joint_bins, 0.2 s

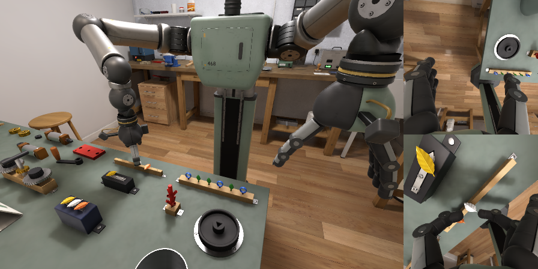R joints 104 41 -119 110 -68 3 -67, 491 -217 43, 1 0 -100, -71 -70 -1, 24, tips 0 -22 129, 23 103 129, 0 20 130, -23 103 129. L joints 129 33 -134 81 -76 35 -140, 602 315 243, 0 0 -100, 0 -100 0, 126, tips 0 76 145, 23 -74 147, 0 -74 147, -23 -74 147. Torso joints 691. Base. Camera 912 215 454, -81 -33 -49, -37 93 -2

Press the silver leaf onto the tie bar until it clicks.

126 128 128 128 129 126 128 49 128 128 128 128 128 128 128 128 128 128 128 128 128 128 128 128 128 128 128 255 128 128 128 128 128 128 128 128 128 128 128 128 128 128 128 128
